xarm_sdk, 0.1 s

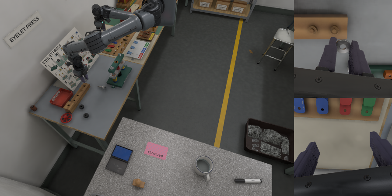R 517 -138 936, 0 0 -100, 0 100 0, 94. L 535 360 895, 1 0 -100, -41 -91 -1, 25. Base. Camera -63 1171 1919, 9 -55 -83, -99 -12 -4
right.set_servo_cartesian([516.9, -137.7, 935.5, 180.0, 0.0, -180.0])
right.set_gripper_position(850)
left.set_servo_cartesian([535.0, 360.4, 895.3, -179.6, -0.1, -24.4])
left.set_gripper_position(230)
base.move(0.0, 0.0, 0.0)

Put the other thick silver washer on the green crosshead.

right.set_servo_cartesian([516.5, -138.1, 935.7, 180.0, 0.0, -180.0])
left.set_servo_cartesian([500.7, 331.6, 918.3, -180.0, 0.2, -16.4])
left.set_gripper_position(136)
base.move(0.0, -0.1, 0.0)
